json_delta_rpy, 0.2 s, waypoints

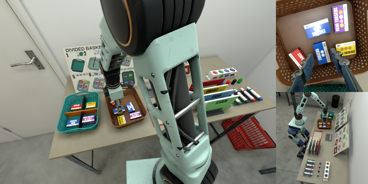R 388 208 52, 0 0 -100, -95 -31 0, 46. Base. Camera -2 128 615, 66 -6 -75, -9 -100 0

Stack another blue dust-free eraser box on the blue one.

{"arm": {"position": {"x": -0.4, "y": 0.2, "z": -20.3}, "rotation": {"roll": 0.1, "pitch": -0.2, "yaw": 0.0}}, "base": {"forward": -0.1, "left": 0.1, "turn_left": 0.0}}
